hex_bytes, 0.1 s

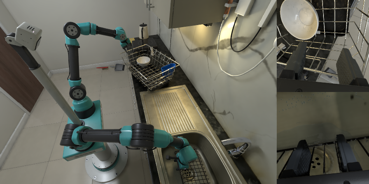R 201 1036 282, -21 98 -2, -6 0 100, 45. L -137 594 1191, 31 95 10, -91 33 -25, 53. Camera 1737, -6 70 71, 100 8 0

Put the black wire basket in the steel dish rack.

8337FE734800800800A0178C7FE8018007F47E01C0
